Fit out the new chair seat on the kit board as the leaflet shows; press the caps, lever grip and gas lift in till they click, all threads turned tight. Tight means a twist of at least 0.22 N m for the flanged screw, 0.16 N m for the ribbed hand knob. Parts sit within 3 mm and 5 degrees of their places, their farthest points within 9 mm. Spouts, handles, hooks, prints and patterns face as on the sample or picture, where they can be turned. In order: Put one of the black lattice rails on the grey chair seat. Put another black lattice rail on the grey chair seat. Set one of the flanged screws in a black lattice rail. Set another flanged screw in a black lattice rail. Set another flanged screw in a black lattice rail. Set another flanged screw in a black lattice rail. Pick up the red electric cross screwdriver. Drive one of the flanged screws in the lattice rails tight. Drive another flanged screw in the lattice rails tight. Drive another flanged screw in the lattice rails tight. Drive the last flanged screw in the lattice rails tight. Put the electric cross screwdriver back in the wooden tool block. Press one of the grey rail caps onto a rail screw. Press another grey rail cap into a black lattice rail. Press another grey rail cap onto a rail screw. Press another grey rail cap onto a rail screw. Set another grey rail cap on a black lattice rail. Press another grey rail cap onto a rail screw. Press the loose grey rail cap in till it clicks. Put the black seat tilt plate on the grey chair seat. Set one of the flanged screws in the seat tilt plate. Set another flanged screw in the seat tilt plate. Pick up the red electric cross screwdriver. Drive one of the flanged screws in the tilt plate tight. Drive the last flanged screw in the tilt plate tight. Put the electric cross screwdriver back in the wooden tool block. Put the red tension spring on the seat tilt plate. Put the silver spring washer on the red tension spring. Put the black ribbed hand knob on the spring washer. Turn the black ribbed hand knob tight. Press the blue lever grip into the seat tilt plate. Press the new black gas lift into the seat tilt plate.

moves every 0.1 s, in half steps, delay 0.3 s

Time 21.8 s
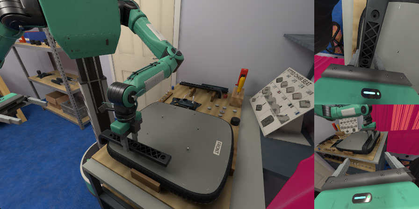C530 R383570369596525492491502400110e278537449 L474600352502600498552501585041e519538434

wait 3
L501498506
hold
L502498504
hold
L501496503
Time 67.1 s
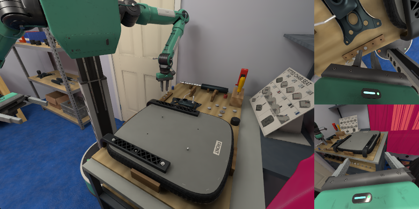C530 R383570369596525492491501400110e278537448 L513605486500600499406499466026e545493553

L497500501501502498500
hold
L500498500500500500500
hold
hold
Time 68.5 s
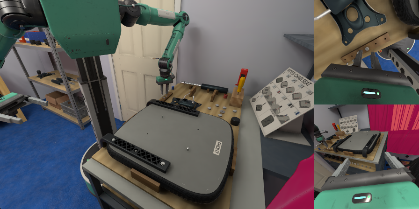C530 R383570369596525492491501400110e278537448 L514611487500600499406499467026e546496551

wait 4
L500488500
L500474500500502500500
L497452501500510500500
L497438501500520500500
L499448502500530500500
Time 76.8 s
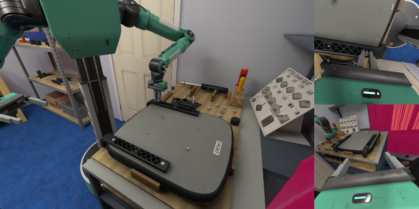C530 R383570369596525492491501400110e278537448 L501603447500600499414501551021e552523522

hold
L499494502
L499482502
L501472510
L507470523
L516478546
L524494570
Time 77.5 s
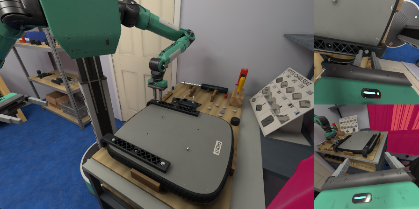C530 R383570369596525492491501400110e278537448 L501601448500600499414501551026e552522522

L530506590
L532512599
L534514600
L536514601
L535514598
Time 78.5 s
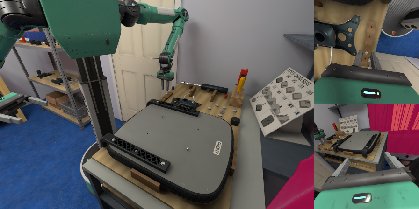C530 R383570369596525492491501400110e278537448 L515603487500600499414501551026e544490554

L499522502
hold
hold
hold
hold
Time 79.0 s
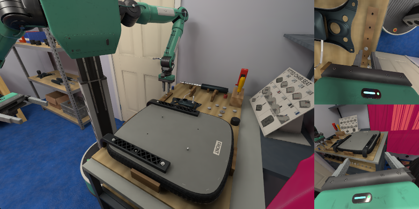C530 R383570369596525492491501400110e278537448 L517611495500600499414500551026e544489555

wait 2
L501512498
L502524497
L502532497
L501534498
L498528499
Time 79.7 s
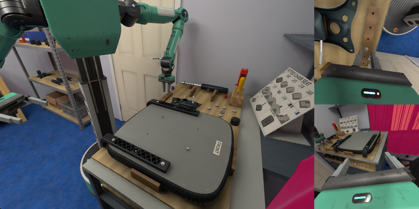C530 R383570369596525492491501400110e278537448 L518612495500600499414500551026e544490555

L497520501
L497510501
hold
hold
hold
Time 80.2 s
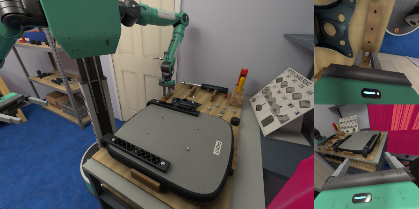C530 R383570369596525492491501400110e278537448 L518620494500600499414500551026e545496552

L499498502500500500474
hold
hold
hold
L500488500
L500470500
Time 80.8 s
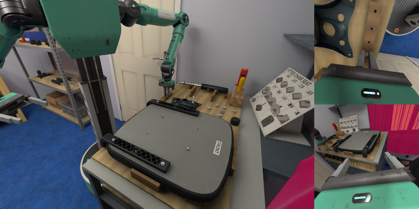C530 R383570369596525492491501400110e278537448 L518620494500600499414500551012e545496552

L503456492
L508452477
L517458454
L528466430
L537472412
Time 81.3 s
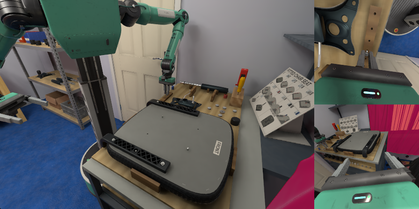C530 R383570369596525492491501400110e278537448 L518613493500600499414500551012e544493554

L541474405
L540474403e522536455
L540474403
L542474401
L539474404
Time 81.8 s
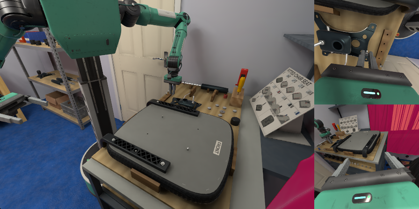C530 R383570369596525492491501400110e278537448 L527605473500600499414500551012e547497549

L539474404
L539474404
L540474403
L541472405e516522423
L540474407
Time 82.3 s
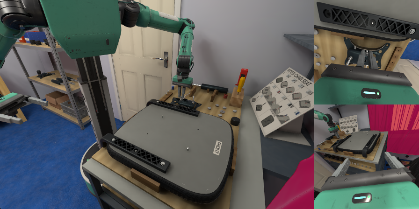C530 R383570369596525492491501400110e278537448 L539598448500600500414500551012e552507534

L538476410
L529488424
L524506444
L513520468
L505524489
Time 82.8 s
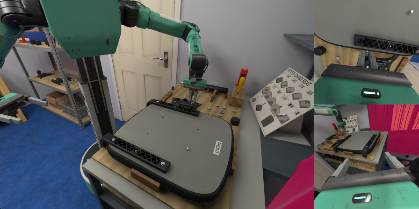C530 R383570369596525492491501400110e278537448 L550592423500600500414500552012e556513515

L500520500
L498510503500500500500
hold
hold
hold
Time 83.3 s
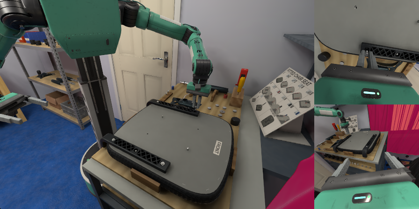C530 R383570369596525492491501400110e278537449 L552597417500600500414500551012e556517507

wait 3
L500510500
L500522500
L499524502
L499516502
L499510502
L498508503
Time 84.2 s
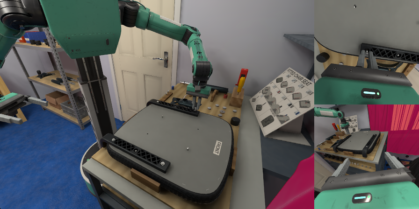C530 R383570369596525492491501400110e278537449 L552600417500600500414500552012e556518506

L498506503
hold
hold
hold
L500496500500500500540
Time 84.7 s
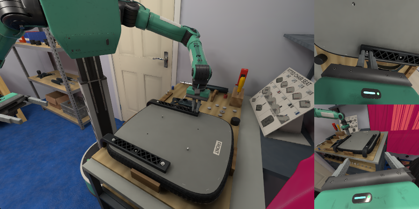C530 R383570369596525492491501400110e278537449 L552603417500600500414500551012e555520506

L500496500500500500540
L497498501500500500540
L497498501500500500526
L499498502
L499498502
hold
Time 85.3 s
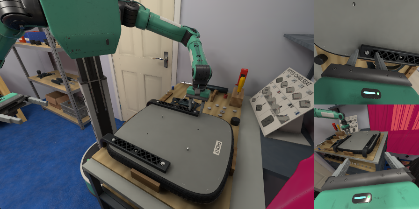C530 R383570369596525492491501400110e278537449 L552603417500600500414500551059e555520506

hold
L499492502
L499482502
L506468506500494500500
L518458513497482501500
L528460523497472501500
L537470528497466501500
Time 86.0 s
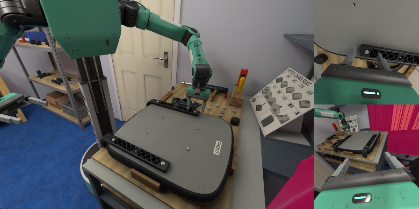C530 R383570369596525492491501400110e278537449 L552602417500600500414500551066e556519506

L540476530496464502500e503476533
L540482530496462502500
L540482530496462500500
L540482530496462500500
L540482530496462500500
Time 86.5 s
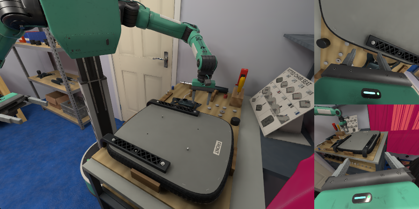C530 R383570369596525492491501400110e278537449 L560593422499600497404500529066e556514514

L540484530496462500500
L540484530496462500500
L540482530496462500500
L541482528496464500500
L543482530497462498500
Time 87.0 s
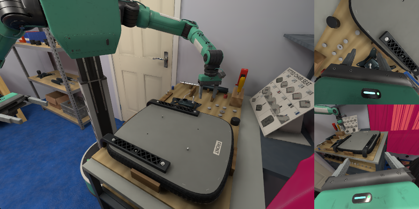C530 R383570369596525492491501400110e278537449 L571589430500600493400500494066e556509522

L540482530497462498500
L540482530497462498500
L540482530497462498500
L542482531497462498500
L542482531495462497500
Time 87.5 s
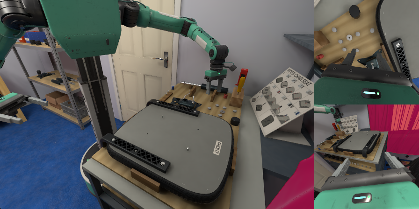C530 R383570369596525492491501400110e278537449 L582585438504599491408500460066e555505529

L540482530496464495500
L542482531498464496500
L540482530498462496500
L532486525498470496500
L515490514498486499500
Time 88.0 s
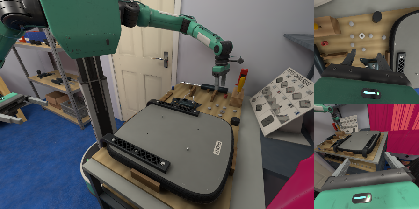C530 R383570369596525492491501400110e278537448 L592582445509599489425500434066e553502535

hold
hold
hold
hold
hold
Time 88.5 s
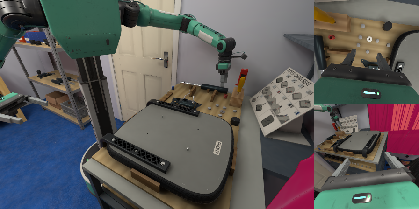C530 R383570369596525492491501400110e278537448 L600579451513599490443500418066e553500537

L496498500
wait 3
L515490514499484497500
L533484526498468496500
L541480533498462496500
L541482533498462496500
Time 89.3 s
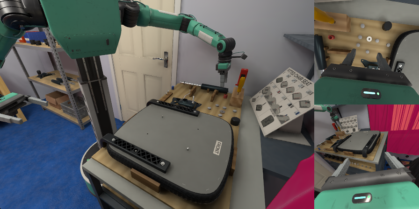C530 R383570369596525492491501400110e278537448 L600579450513599490443500418066e553500537

L541482533499462494500
L542480531500462496500e500492500
L542480531500462496500e502492497
L541482533499462494500e501496498
L540482535499462494500e501500498
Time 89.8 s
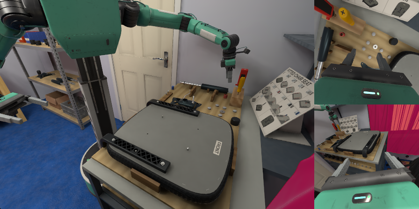C530 R383570369596525492491501400110e278537448 L611575459520598495475500403066e552499538

L540480535500462496500e503496495
L541482533500462496500
L539480532500462496500
L539480532500462496500
L538480534502462494500
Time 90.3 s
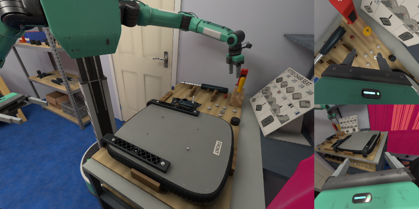C530 R383570369596525492491501400110e278537449 L623570467524597502510500400066e553497538

L538482534503462495500
L538482534502464497500
L539480532502464497500
L538480534503462495500
L536482532503462495500
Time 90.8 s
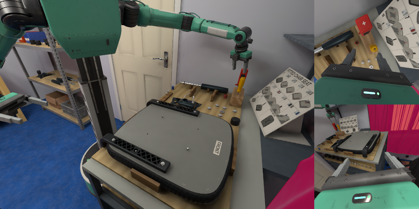C530 R383570369596525492491501400110e278537448 L634566476525596512544501410066e554498534

L538480534503462495500
L536482532503462495500
L536486532503464495500
L533498530504466498500
L526510523504472498500
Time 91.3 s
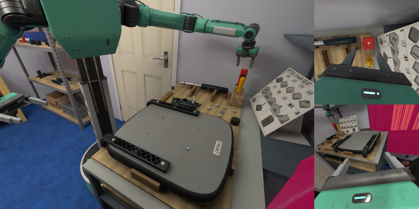C530 R383570369596525492491501400110e278537449 L645562485522595523572501430066e556500527

L513520513502484497500
L504522505
L498512503
hold
hold
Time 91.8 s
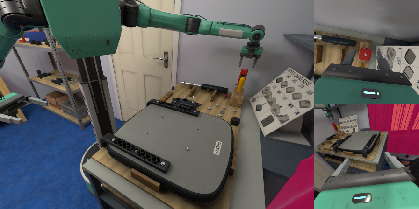C530 R383570369596525492491501400110e278537449 L652564490517594530586500449066e559503515

hold
hold
hold
L497498501
hold
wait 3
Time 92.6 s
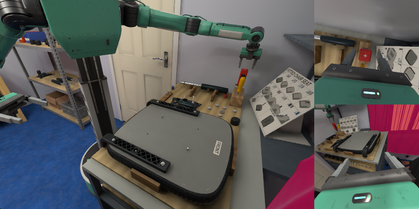C530 R383570369596525492491501400110e278537449 L652566490518594530586500449066e559503515

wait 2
L496512500500504500500
L494530501499508502500
L496546502
L497554501500504500500
L497554498
L497548501
L497536501e500510481
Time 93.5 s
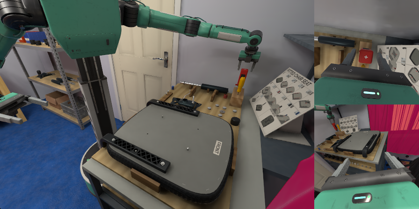C530 R383570369596525492491501400110e278537449 L652572491518594529584501446066e558506514

L496524502
L497510501
hold
hold
hold
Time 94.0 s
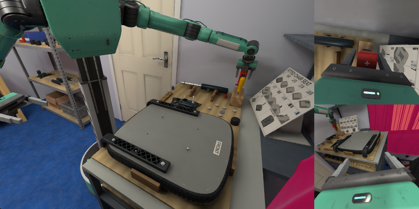C530 R383570369596525492491501400110e278537449 L652584490518594528584500445066e558510510

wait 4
L497496501500500500460
L497496501500500500460
L497496501500500500460
L497496501500500500460
L497496501500500500490
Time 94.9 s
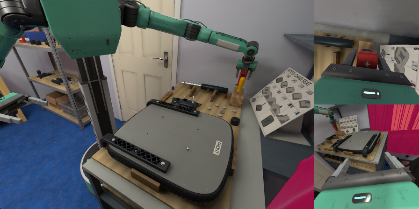C530 R383570369596525492491501400110e278537449 L652585490518594528583501445051e558510510

L497496501500500500490
L496486502500500500490
L496466502
L497446501
L496432500
L496420500
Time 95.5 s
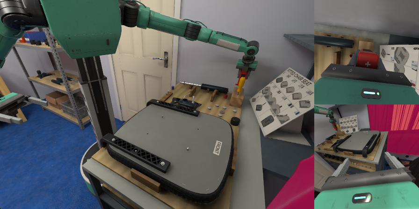C530 R383570369596525492491501400110e278537449 L652583491518594529583501445042e558510510

L496414500
L489416498498506499500
L477426492500516500500
L463442491500526500500
L454464487500534500500
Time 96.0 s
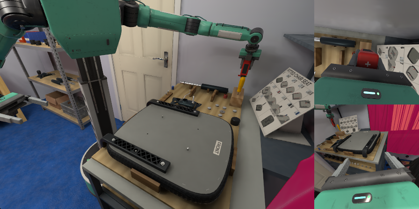C530 R383570369596525492491501400110e278537449 L652565491518594528583501445042e558503516

L449480487500540500500
L449490484500540500500
L450494482500540500500
L450498482499540502500
L449496484499540502500
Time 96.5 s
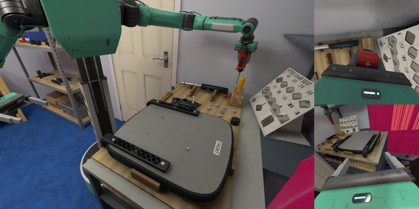C530 R383570369596525492491501400110e278537449 L642555488526594522564500423042e555497532

L449496484500540500500
L449496484500538500500
L449496484500538500500
L447496483499540502500
L447496483499540502500
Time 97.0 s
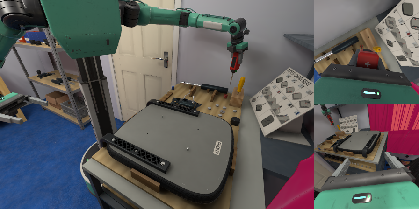C530 R383570369596525492491501400110e278537448 L629555483532594512533500405042e550492545

L448494486500540500500
L448494486500538500500
L446496485500538500500
L447496483500540500500
L447496483500540500500
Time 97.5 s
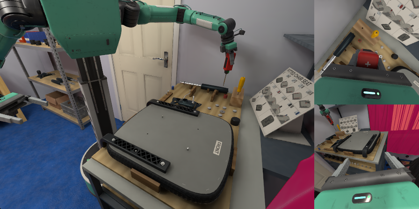C530 R383570369596525492491501400110e278537448 L616555479534594499497500400042e545486553

L447494483500540500500
L446494485500538500500e484488521
L446496485500538500500e484494521
L444496484498540499500e485490516
L444496484499540502500
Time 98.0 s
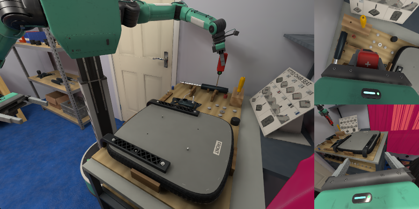C530 R383570369596525492491501400110e278537448 L604555474532594488465500406042e541481559

L445496486500540500500
L446494485500540500500
L455496488500530500500
L477496495500514500500
hold
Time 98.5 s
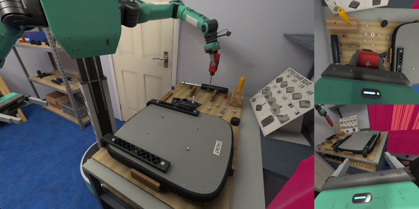C530 R383570369596525492491501400110e278537448 L589555470525594476431500428042e537478563

hold
hold
hold
L475494494500516500500
L454496487500532500500
L443496485500540500500
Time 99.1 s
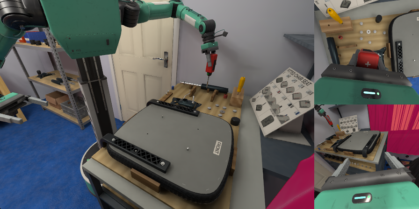C530 R383570369596525492491501400110e278537448 L585555469522594474424500435042e536477564

L443496485500540500500
L445496486500540500500
L445496486500540500500
L445496486500540500500
L445496486500538500500
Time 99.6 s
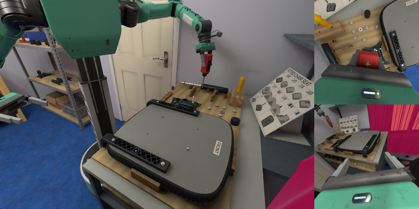C530 R383570369596525492491501400110e278537448 L575555466515594469410500457042e535475565

L445496486500538500500
L445496486500540500500
L445496486500540500500
L445496486500540500500
L444498488500538500500
